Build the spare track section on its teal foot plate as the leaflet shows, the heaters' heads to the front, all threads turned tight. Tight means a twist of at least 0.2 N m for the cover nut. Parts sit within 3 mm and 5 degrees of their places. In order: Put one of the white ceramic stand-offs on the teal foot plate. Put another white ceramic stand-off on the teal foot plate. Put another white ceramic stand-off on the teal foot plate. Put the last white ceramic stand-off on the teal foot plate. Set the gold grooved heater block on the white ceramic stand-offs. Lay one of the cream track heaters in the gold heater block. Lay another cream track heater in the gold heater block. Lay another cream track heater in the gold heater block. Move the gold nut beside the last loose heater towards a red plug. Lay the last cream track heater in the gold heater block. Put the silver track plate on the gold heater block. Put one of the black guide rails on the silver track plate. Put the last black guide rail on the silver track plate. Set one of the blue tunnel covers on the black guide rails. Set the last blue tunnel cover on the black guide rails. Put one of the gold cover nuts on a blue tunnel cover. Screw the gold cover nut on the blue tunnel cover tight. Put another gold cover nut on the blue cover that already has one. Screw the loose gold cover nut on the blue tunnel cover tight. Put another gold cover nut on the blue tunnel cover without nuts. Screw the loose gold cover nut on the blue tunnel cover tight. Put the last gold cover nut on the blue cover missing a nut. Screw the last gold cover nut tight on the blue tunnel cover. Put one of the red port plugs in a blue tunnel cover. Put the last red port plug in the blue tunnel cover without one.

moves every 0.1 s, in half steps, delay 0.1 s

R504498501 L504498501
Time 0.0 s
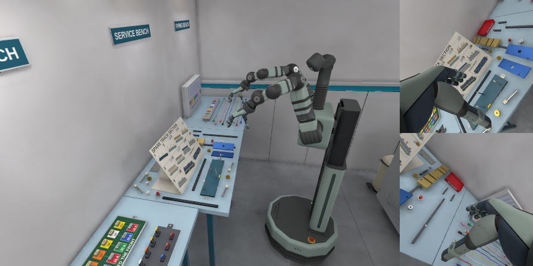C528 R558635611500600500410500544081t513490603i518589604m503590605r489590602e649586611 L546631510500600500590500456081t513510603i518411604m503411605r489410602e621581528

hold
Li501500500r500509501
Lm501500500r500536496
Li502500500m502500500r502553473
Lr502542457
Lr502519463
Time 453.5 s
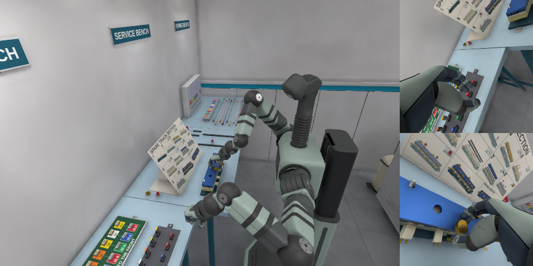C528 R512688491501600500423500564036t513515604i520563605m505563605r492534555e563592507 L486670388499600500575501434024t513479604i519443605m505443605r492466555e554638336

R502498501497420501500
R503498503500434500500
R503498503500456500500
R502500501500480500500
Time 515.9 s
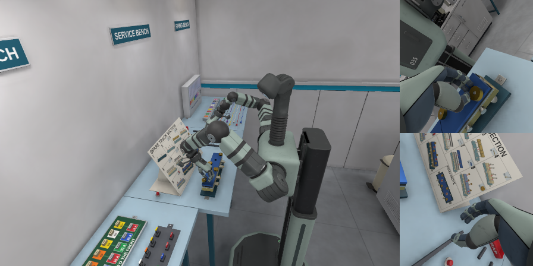C528 R511672571500600499402499481032t513517605i520561605m505562605r492534555e598634582 L497687470501600500408501540009t505461598i520439606m505441605r492465554e511599435

Lt511539505
Lt509518501i500501500
Lt501495500
Lt498488500
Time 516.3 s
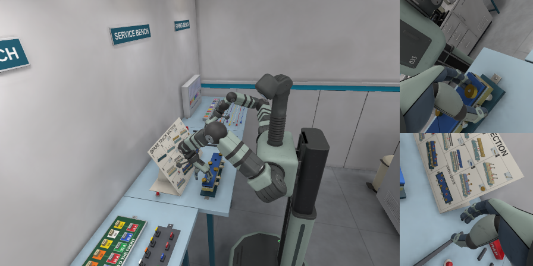C528 R510672571500600499402500481032t513517605i520561605m505562605r492534555e597634582 L494687470501600500408501539049t516498604i520437605m505437605r492466556e511600435

Lt497489500
hold
hold
L499500497500494500500
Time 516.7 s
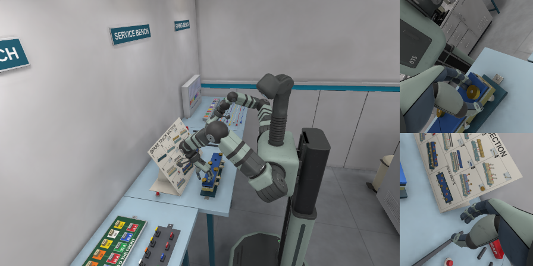C528 R511672571500600499402499481032t513517605i520561605m505562605r492534555e598634582 L495687470500600500408500539036t513486604i520437605m505437605r492466556e511599435

L500500496500472500500
L500500494500444500500
L503500493502418501500
L502498494502398501500
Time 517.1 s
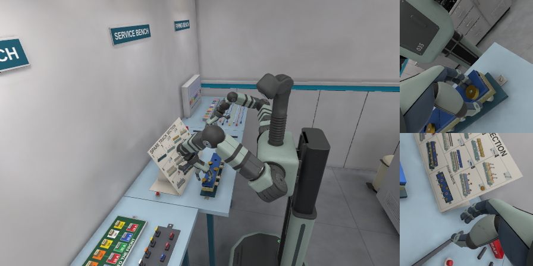C528 R511672571500600499402500481032t513517605i520561605m505562605r492534555e598634582 L495687470500600500401500510036t513485604i520437605m505437605r492466556e507600428

L501498496500390500500
L503498499500394500500e483522385
L503498499500410500500
L501498498500430500500
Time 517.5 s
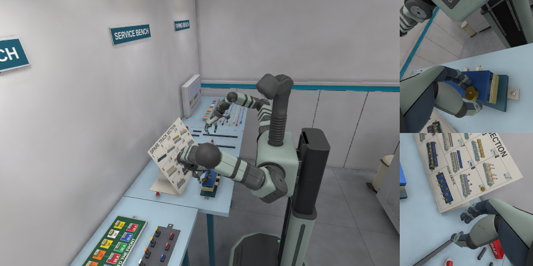C528 R510672571500600499402500481032t513517605i520561605m505562605r492534555e598634583 L495687469500600500428500431036t513485604i520437605m505437605r492466556e501604397

L500498500500460500500
hold
hold
hold
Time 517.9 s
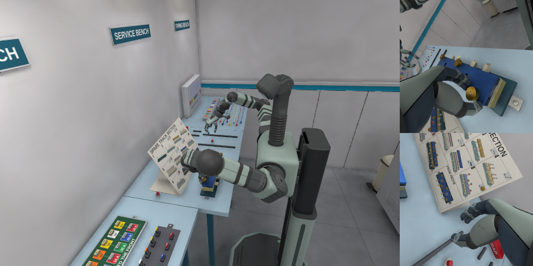C528 R510672571500600499402500481032t513517605i520561605m505562605r492534555e598634582 L495687470500600500441500419036t513485604i520437605m505437605r492466556e502604393

Li500501500m500501500
Lt500497500i500504500m500505500
Lt500496500i500504500
Lt500496500i500504500m500505500
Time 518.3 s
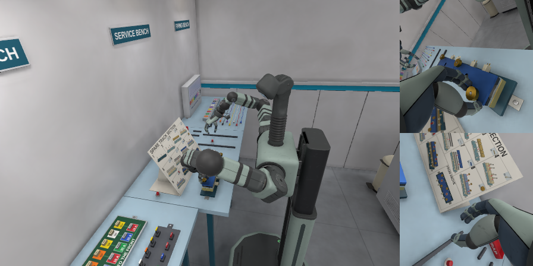C528 R511672571500600499402500481032t513517605i520561605m505562605r492534555e598634582 L495687470500600500441500419032t513484604i520439605m505440605r492466556e502604393

Lt500496500i500504500m500505500
Lt500497500i500504500m500505500
Lt500497500i500504500m500505500
Lt500496500i500504500m500505500
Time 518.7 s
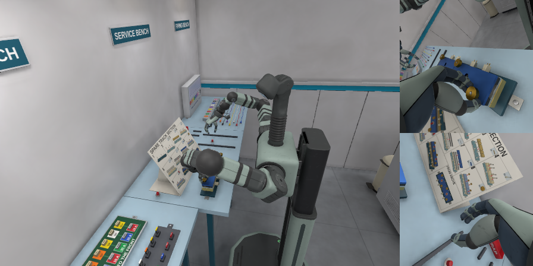C528 R510672571500600499402500481032t513517605i520561605m505562605r492534555e598634582 L495687470500600500441500419022t513480604i520445605m505446605r492466556e502604393

Lt500501500i500504500m500505500
Lt500494499i500502499m500503499
Lt502480494i499508497m500508496r500500498
Lt503468487i498514495m499513493
L501500496500502500500t504466485i497516494m499515492r500500497
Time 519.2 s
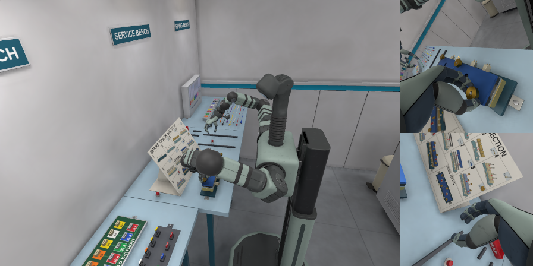C528 R510672571500600499402500481032t513517605i520561605m505562605r492534555e598634583 L495687470500600500441500419017t513477604i520447605m505449605r492466555e502604393

L503498497500516500500t505466484i497518493m499517491
L503498497500534500500r500500498
L503500497500550500500r500500498
L504500495500558500500r500500498
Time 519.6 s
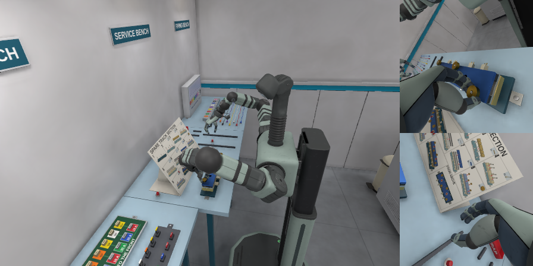C528 R510672572500600499402500481032t513517605i520561605m505562605r492534555e598634583 L494687470499600500424500435016t517477604i521446605m508451604r492466552e501604399

L505500493500562500500
L505498493498564499500t497466484m497513494r500500498
L505498491498566499500
L505498491500564500500t491467484i497520492m498509495r500499498
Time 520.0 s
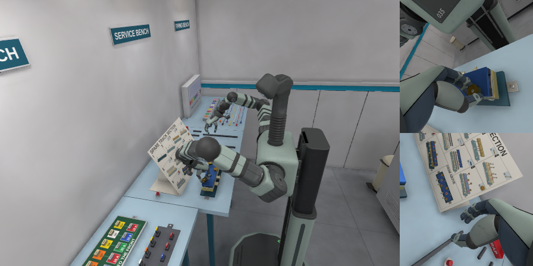C528 R511672572500600499402500481032t513517605i520561605m505562605r492534555e598634583 L495687471499600500405500470013t524476604i520445605m506455603r492466550e502603410

L503498493500554500500
L503498493500542500500t487468485i497521492m499506496r500499498
L503498493500524500500
Lt485469484r500499499
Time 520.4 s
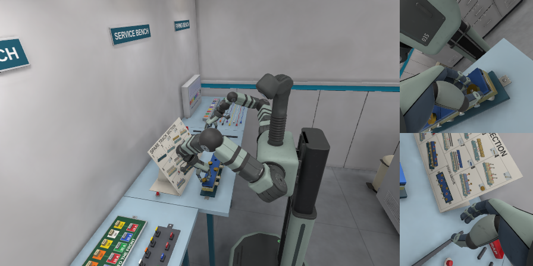C528 R511672571500600499402500481032t513517605i520561605m505562605r492534555e598634582 L495687470500600500400499505011t525474603i521445606m504456603r492465547e505601423

hold
hold
Lt490476489i496516494m501506496
Lt495492498i498506499m500503499
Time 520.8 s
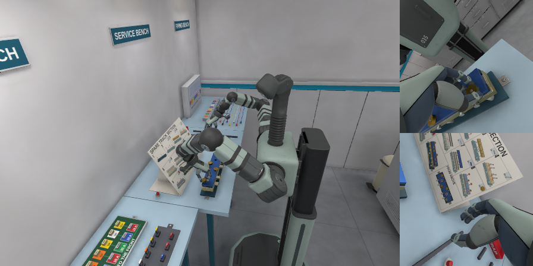C528 R510672571500600499402500481032t513517605i520561605m505562605r492534555e598634582 L495687470500600500400500506011t524473603i523445606m504454603r492464547e506601424

Lt500501500i499500500m500501500
Li500499500m500499500
Lt499500500
Lt498500500i501499500m500498500
Lt498502500i501497500m500496500
Lt495506500i499494499m500488500r500501502
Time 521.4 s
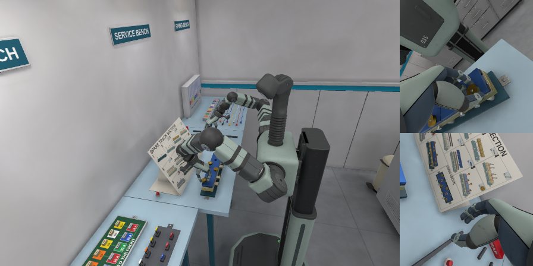C528 R510672571500600499402500481032t513517605i520561605m505562605r492534555e598634582 L495687470500600501400500506015t525476604i523443606m503454604r492464547e506601424

Lt491509501i499492499m500483501r500502505
Lt490507501i498495500m501483501r500502506
Lt493502500i498500500m502493501r500501505
Lm502500501r500500504
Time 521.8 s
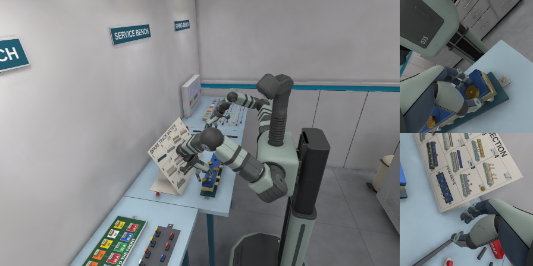C528 R511672571500600499402500481032t513517605i520561605m505562605r492534555e598634582 L495687470500600500400500506036t515484605i521436605m504436604r492466552e506601424

L501498498t498499500i499502500m501503501
L501486498
L501474498i500501500
L503470497
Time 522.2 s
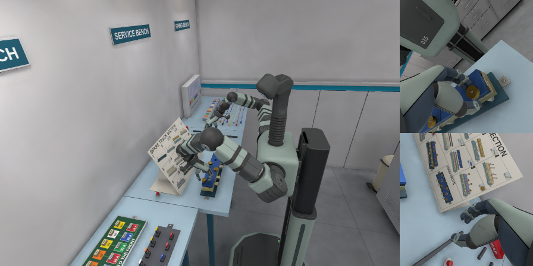C528 R510672571500600499402500481032t513517605i520561605m505562605r492534555e598634582 L495686470500600500400500507033t513483604i520438605m505438605r492466555e506600424

L503472497
L501482498
hold
hold
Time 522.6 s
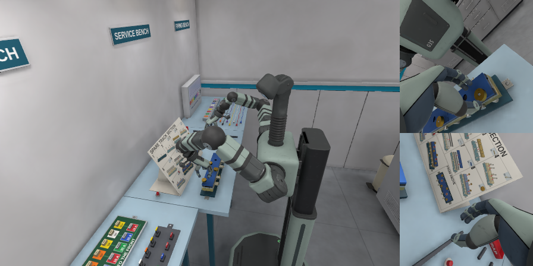C528 R511672571500600499402500481032t513517605i520561605m505562605r492534555e598634582 L495681470500600500400500507032t513483604i520438605m505438605r492466555e507598422

hold
hold
Rt500497500i500504501m500496498
Rt500489501i498513502m499486489
Rt500480500i496522500m499476473
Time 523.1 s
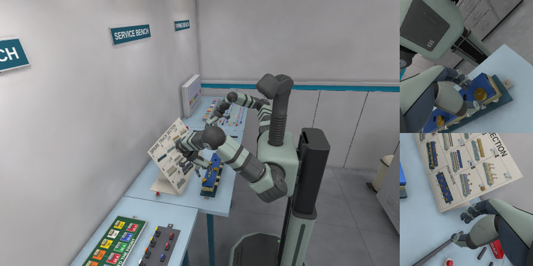C528 R511672571500600499402500481033t513516605i520562605m505561605r492534555e598634582 L495681470500600500400500507032t513483604i520438605m505438605r492466555e507598422

Rt500477498i494522497m500481466
Rt500483498i495514497m501491471
hold
hold
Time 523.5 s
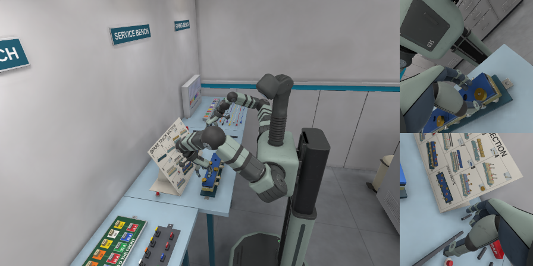C528 R510672571500600499402500481059t512491604i514589604m505537566r492534555e598634582 L495681470500600500400500507032t513483604i520438605m505438605r492466555e507598422

Rm500500498
R503496499t500505501i500498500 L502498494500498500500
R503486503500496500500t500509501i499495501 L497488484500488500500
R502484511500488500500t500511501i499493501e494492500 L490478469500474500500
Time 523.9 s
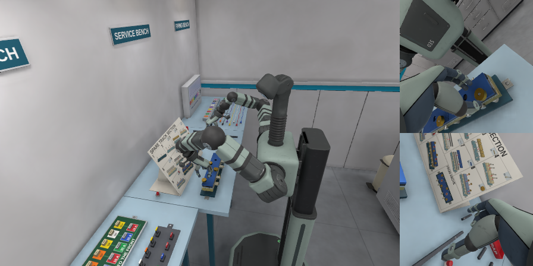C528 R511672571500600499402500481059t512491604i513588604m505537563r492534555e598634582 L495681470500600500400500506032t513483604i520438605m505438605r492466555e507598422

R503512531500470500500t500511500i500491501e488510504 L481482448500456500500
R506546551500456500500t500511500i500490501 L476488433500442500500
R506568564500448500500t500511500i500489500 L474492428501436498500e498508390
R507574567502444501500t500511500i500489500 L474492428500436500500e507512391
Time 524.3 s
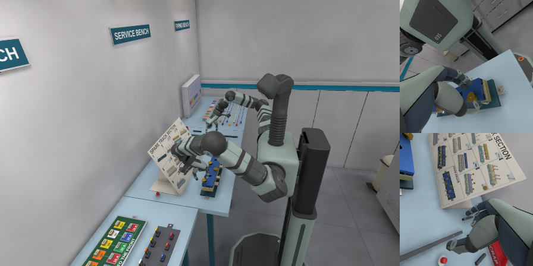C528 R511677581500600498410499457037t513507604i513576606m505537563r492534555e594635583 L490677458500600500405500469032t513483604i520438605m505438605r492466555e507597399

R506574564502446501500t500511500i500489500 L474492428500436500500
R506568558501452503500t500508500i500490500 L474490428500436500500
R505554538501468503500t500501500i500496500 L474490428498436499500
R504540517502484501500t501515496i502482496m500500498r500500498 L475492429498438499500
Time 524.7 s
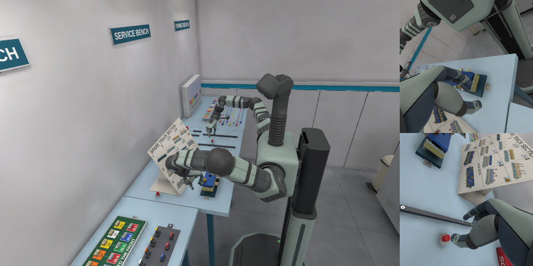C528 R512693594500600499432499427019t512518605i513563606m505537562r492534555e581630582 L484675443500600501431500428032t513483604i520438605m505438605r492466555e513599377

R505522504502494501500t500501500i500497500m500499500r499500500 L475492429500438500500
R503506499t500505499i500494499m500499500 L475490429500436500500
Rt500495501i499505501m500500501r500500501 L474490428500436500500
L474492428499436502500e545530436
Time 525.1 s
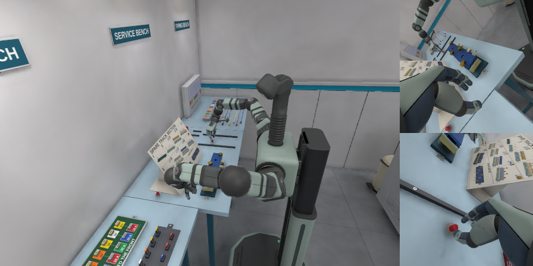C528 R513697596500600499435499424009t513524604i513555604m505536562r491534555e580630582 L478673427500600501473501404032t513483604i520438605m505438605r492466555e524604361

L475492431499438502500
L474492433500440500500e534554442
L474492433498438499500e519588439
L473492430498436499500e510600446
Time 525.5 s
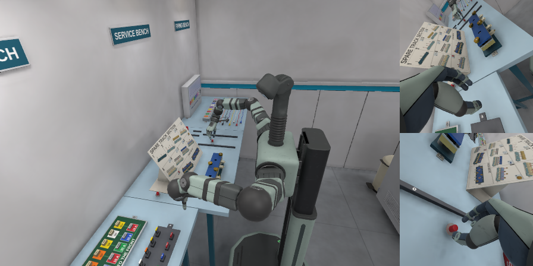C528 R512697596500600499435499424014t513520604i513558605m505536562r492534555e580631582 L472672413500600501521501402032t513483604i520438605m505438605r492466555e531617346

L474492428498436499500e508586460
L475492429498438499500e507566475
L478492438497444501500e506546485
L483492449497454501500e503528493
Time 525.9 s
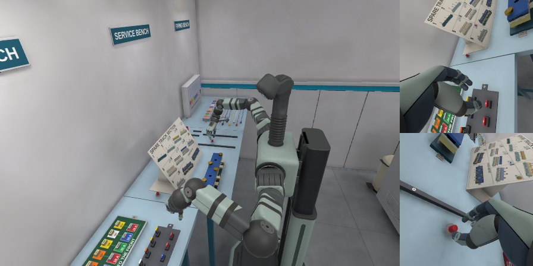C528 R512697595500600499435499424014t513520604i513558605m505536562r492534555e579630582 L466670399500600501559501420032t513483604i520438605m505438605r492466555e533631341

L490494471498474499500e500514496
L497498490500492500500e497502501
hold
hold
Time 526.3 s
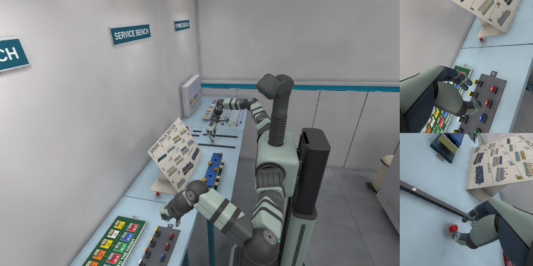C528 R512697596500600499435499424014t513520604i513558605m505536562r492534555e579630582 L463670392500600501576501435032t513483604i520438605m505438605r492466555e533636340

L504498500
hold
R503504499
R503514499
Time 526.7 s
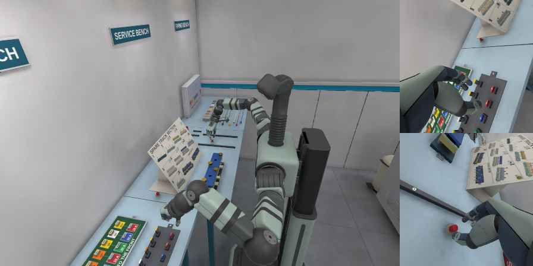C528 R512697596500600499435499424014t513520604i513558605m505536562r492534555e580631582 L464669392499600501575501434032t513483604i520438605m505438605r492466555e533636340

R502524501
R502526501
R503520499
hold
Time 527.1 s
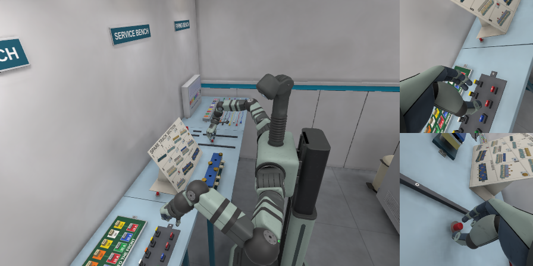C528 R512702596500600499435499424014t513520604i513558605m505536562r492534555e579632582 L464669392499600501575501434032t513483604i520438605m505438605r492466555e533636340

hold
hold
Rt500502500i500498500
Rt500504500i500496500
hold
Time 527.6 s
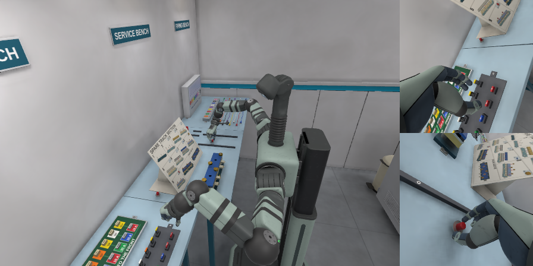C528 R512703596500600499435499424012t513522604i513557605m505536562r492534555e580633582 L464669392499600501575501434032t513483604i520438605m505438605r492466555e533636340

Rt500504500i500496500
R503500499i500496500
Rt499503500i500496500
Rt500503500i501496500
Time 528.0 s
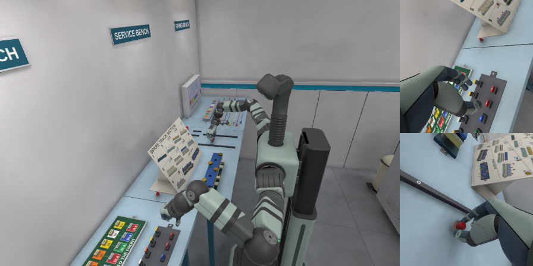C528 R513703596500600499435499424006t513525604i513552605m505536562r492534555e580633582 L464669392499600501575501434032t513483604i520438605m505438605r492466555e533636340

Rt500503500i501496500
Rt500501500i500498500
Rt501506498i501493497m500500499r500500499
Rt501511496i501489495m500500497r500500497
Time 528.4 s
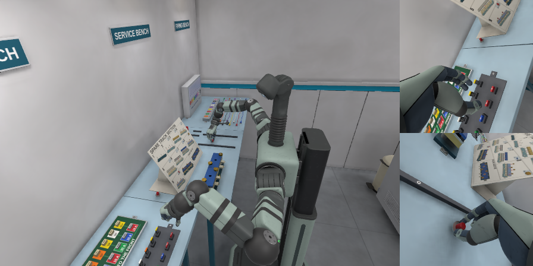C528 R513703596500600499435499424004t513527604i513551606m505536562r492534555e580633582 L464669392499600501575501434032t513483604i520438605m505438605r492466555e533636340

Rt501513496i502487495
R501488498t501513496m500500497r500500498
R501466498t501508498i502491497m500500497r500500498
R501448481500498500500t501504499i501494498r500500498
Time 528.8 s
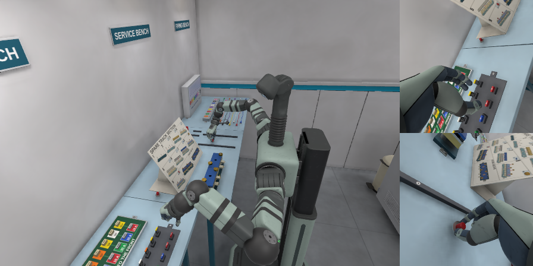C528 R513702596500600499435499424003t513528604i513551605m505537559r492534552e580633582 L464669392499600501575501434032t513483604i520438605m505438605r492466555e533636340

R501442445500496500500m500500497r500500498
R504448410500494500500r500500498
R505460384500492500500t500506498m500500498r500501498
R505470374500492500500t500507498i501492498m500501498
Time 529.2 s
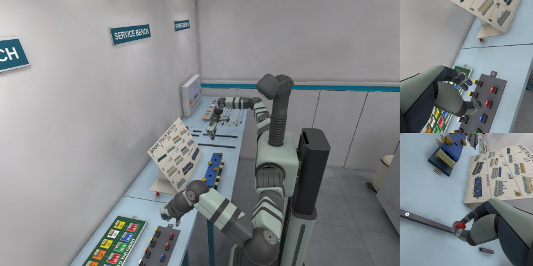C528 R512690581500600500437499422004t513527604i513551605m505537556r492534550e585630582 L464669392499600501575501434032t513483604i520438605m505438605r492466555e533636340

R502474370500492500500t500509497i501491497r500501499
R502474370498490499500t501510497i502489496m500501498r500501499
R502474370498490499500t501511497i502488496r500501499
R502474370500492500500t501513496i502487495r500501499
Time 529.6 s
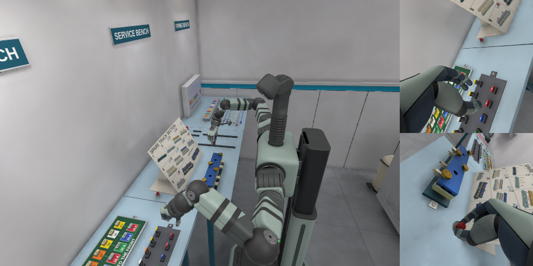C528 R513685553500600500443500418004t513527604i513550605m505538554r492536548e590632583 L464669392499600501575501434032t513483604i520438605m505438605r492466555e533635340

R502474368498492499500
R503476373497492501500r500500499
R503482384497492501500
R502496409498494499500
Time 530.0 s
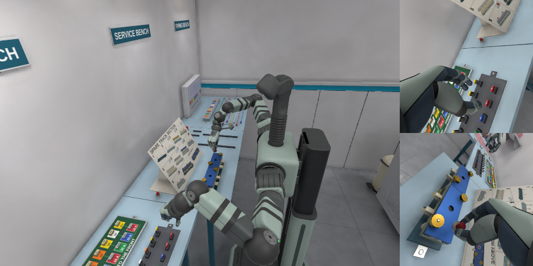C528 R513679522500600500448500414004t512528604i513551605m505538553r492536547e582622579 L464669392499600501575501434032t513483604i520438605m505438605r492466555e533635340

R502522449498496499500
R503530482t501510497i502489496
R503518497t501509497i502490496
Rt501504499i501494498
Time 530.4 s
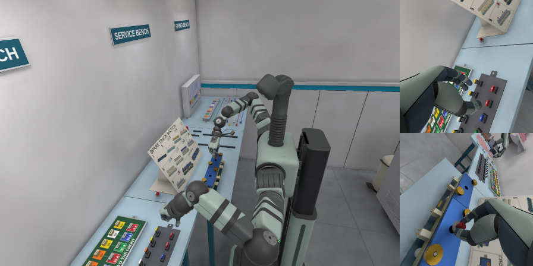C528 R513683515501600499450500414004t512528604i513551605m505538553r492536547e578620578 L463669392499600501575501434032t513483604i520438605m505438605r492466555e533636340

R502498501r500500501
Rm500499501
R502502501
R501512503
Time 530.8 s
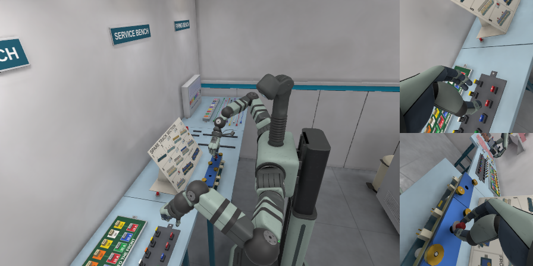C528 R513683515500600499450500414004t513527604i513551605m505538554r492536548e578620578 L464669392499600501575501434032t513483604i520438605m505438605r492466555e533636340

R501520503499500502500
R502520501e494514504
R504520501e492514504
R504520501
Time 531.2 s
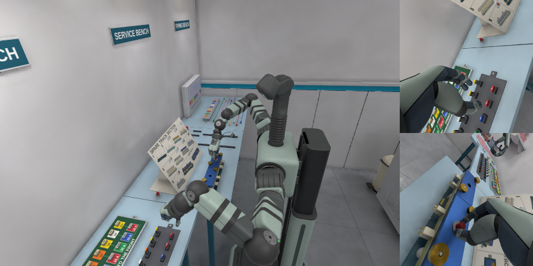C528 R513687515500600499450499414004t513527604i513550605m505537554r492536548e577622579 L464669392499600501575501434032t513483604i520438605m505438605r492466555e533636340

R504522501t500507498i501494498
Rt500509498i501492498
R503520503t501510497i502491497m500501499
R503514503t501512497i502490497r500500499
